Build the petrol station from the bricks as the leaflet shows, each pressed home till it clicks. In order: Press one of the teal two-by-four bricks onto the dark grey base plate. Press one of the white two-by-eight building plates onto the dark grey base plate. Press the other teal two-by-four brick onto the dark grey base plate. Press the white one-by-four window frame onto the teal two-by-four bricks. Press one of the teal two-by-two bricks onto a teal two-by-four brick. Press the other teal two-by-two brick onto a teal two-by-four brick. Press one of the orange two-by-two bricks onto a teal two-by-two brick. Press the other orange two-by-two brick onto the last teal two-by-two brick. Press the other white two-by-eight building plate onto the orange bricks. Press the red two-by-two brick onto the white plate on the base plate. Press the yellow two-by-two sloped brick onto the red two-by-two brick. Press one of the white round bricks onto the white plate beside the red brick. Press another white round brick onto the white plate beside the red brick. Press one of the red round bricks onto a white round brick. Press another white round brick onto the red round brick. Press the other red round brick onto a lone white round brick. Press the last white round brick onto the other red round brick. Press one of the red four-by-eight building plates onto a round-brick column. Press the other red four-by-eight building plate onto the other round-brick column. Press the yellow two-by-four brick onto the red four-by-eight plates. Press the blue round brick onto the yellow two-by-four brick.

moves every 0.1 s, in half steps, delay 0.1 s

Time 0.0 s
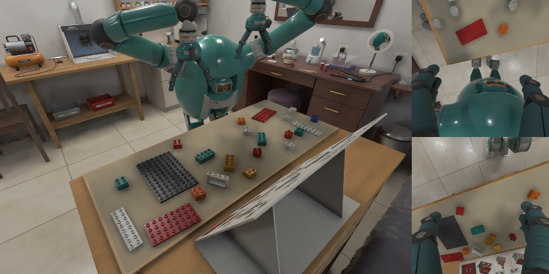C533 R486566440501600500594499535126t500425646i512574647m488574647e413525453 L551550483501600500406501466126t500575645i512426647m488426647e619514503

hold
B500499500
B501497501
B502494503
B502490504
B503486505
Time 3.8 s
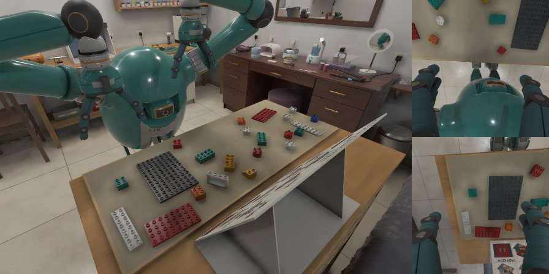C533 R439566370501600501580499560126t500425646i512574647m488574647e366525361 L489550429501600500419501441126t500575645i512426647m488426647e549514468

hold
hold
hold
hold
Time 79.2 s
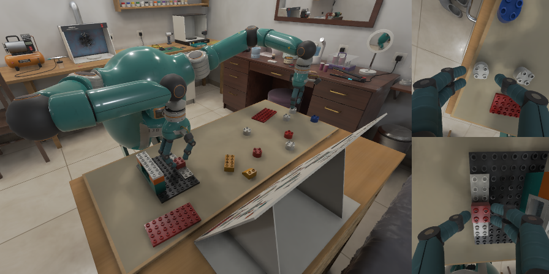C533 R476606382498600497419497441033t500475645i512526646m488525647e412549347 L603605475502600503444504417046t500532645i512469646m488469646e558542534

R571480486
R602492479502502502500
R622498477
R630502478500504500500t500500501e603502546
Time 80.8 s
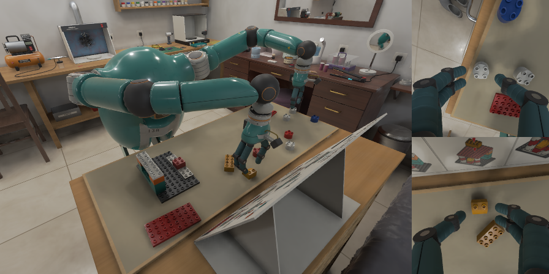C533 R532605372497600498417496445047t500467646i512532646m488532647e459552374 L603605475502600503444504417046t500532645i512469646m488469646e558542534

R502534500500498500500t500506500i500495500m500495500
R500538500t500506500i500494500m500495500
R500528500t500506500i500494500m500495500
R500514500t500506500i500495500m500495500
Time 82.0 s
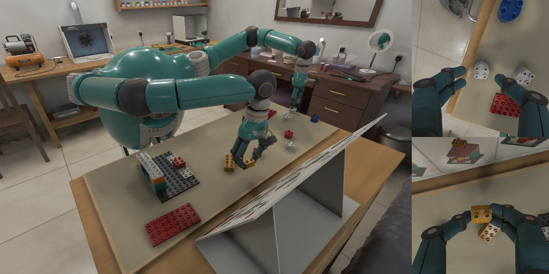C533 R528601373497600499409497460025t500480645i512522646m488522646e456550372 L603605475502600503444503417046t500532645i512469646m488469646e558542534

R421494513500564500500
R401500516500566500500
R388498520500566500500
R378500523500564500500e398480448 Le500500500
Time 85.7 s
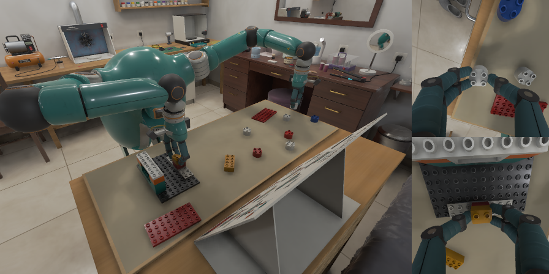C533 R475606382497600504444495583025t500480644i512522646m488522646e409544347 L602606475502600503443503418022t500519644i512479646m488480646e558542534

R500502500t500499500i500501500m500501500 L447462465500504500500
R500496500t500497500i500502500m500502500 L420478451500506500500
R498476500500498500500t500497500i500503500m500503500 L401490439500508502500
R495452495500496500500t500491500i500507500m500507500 L391496433500508502500
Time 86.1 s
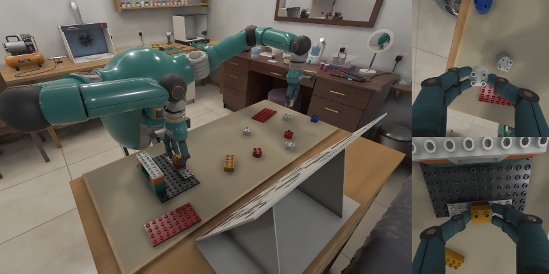C533 R475605382497600504444495583030t500478645i512525646m488525646e409544347 L591599468503600503441504419022t500519644i512479646m488480646e558542534

R483430478500488500500t500491500i500506500m500506500 L387500429500508502500t500481492i500517494m500516494
R466424458500478500500 L387500431500508502500t500480492i500518494m500517494
R444442435500464500500 L387500431500510502500t500477490i500520493m500519493
R427468415500454500500 L387502431500510502500t500476489i500521492m500520492e528502425
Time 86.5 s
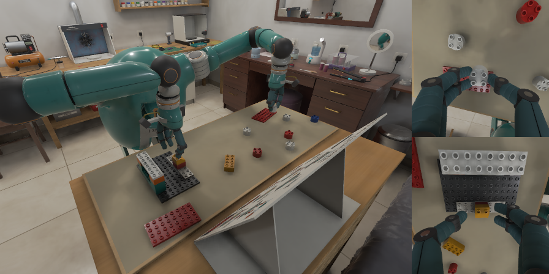C533 R471592377497600504437495577045t500469645i512531646m488531646e403539348 L568598453503600503436504423022t500519644i512479646m488480646e562542526

R420490404500448500500e403510502 L387502431500508502500
R418498403500446500500e408512507 L387498431498508500500
R416500403500446500500e411512513 L387500431498508502500
R416502405500446500500e422508517 L387502431500508502500
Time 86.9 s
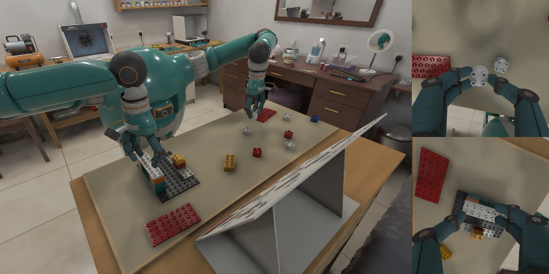C533 R455588358497600502413496549046t500468645i512531646m488531646e383541348 L544598438503600503431504428022t500519644i512479646m488481646e567542507

R423508412500448500500 L387500431500508502500
R434516422500454500500 L387500431500508502500
R454528444498468500500 L389500431500508502500
R471534466498480500500 L389502433500510500500
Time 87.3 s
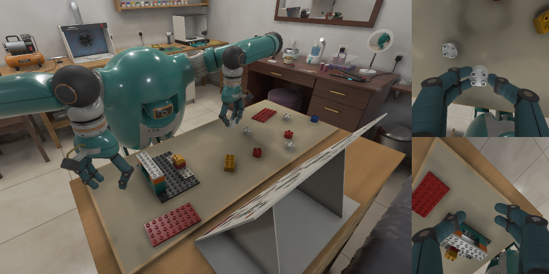C533 R439589338497600501401497515046t500468645i512531646m488531646e368543352 L519598423503600503427504432022t500519644i512479646m488481646e567542478

R486524484 L389500431498510500500t500474488i500521492m500520492e442494375
L389500431498508502500e429492383
L389500431500508502500e420490392
R502500502500498500500 L389502433500508500500
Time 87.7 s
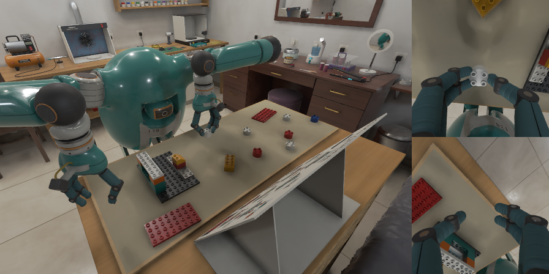C533 R435594333497600500400497506046t500468645i512531646m488531646e365545353 L495598408503600503422504437022t500519644i512479646m488481646e554541450

L398510438498508500500
R500500500500500500500 L412516446498508500500
L438526462
L460534477498504502500
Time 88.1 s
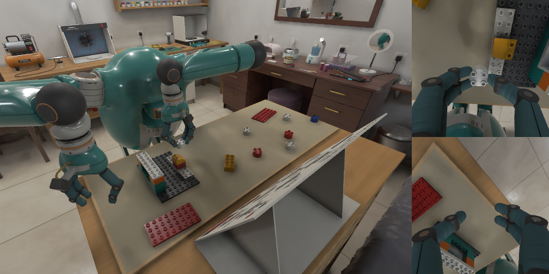C533 R435594334496600500400496505046t500468645i512531646m488531646e365545353 L473600395503600503419504442022t500519644i512479646m488481646e536541431

L482524488498502502500
hold
hold
hold
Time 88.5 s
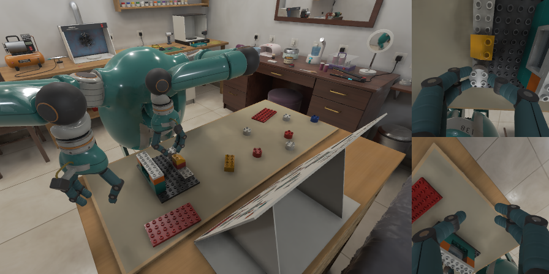C533 R435594334496600500400496505046t500468645i512531646m488531646e365545353 L468605391503600502418504443022t500519644i512479646m488481646e531544427

hold
hold
L500500502
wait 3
L498506498499502496500
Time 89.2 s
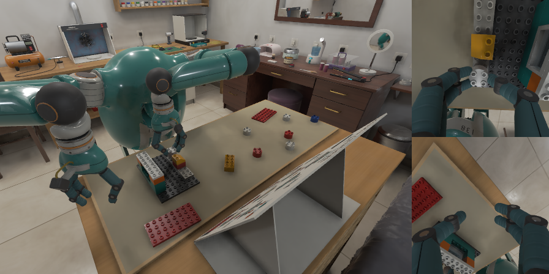C533 R435594334497600500400497505046t500468645i512531646m488531646e365545353 L468605392503600502418503443022t500519644i512479646m488481646e532544428

L497510496499504494500
L498512498
L500512500
L500516500
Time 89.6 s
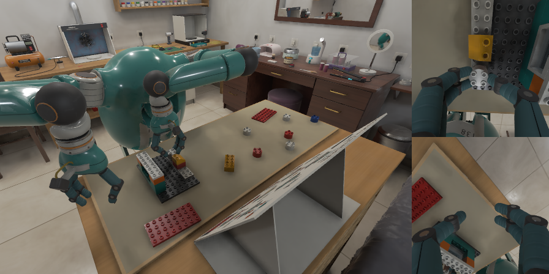C533 R435594334497600500400497505046t500468645i512531646m488531646e365545353 L468607391505600502417505445022t500519644i512479646m488481646e530545427

L500518500500500498500
L500520502
L500524502
L502522502t500476489i500522491m500521492
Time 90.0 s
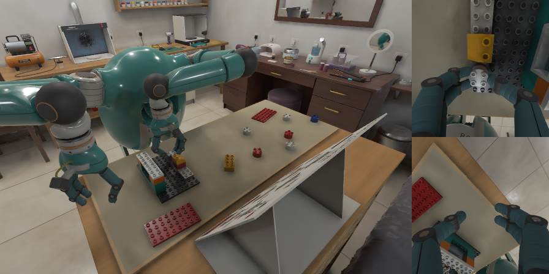C533 R435594334497600500400497505046t500468645i512531646m488531646e365544353 L468609391506600501417506444021t500519644i512479646m488481646e530546426

Lt500475487i500521492m500520492
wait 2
L500512500t500481492i500516495m500515495
L500506500t500493498i500506499m500505499
L500502500t500501500i500499500m500499500
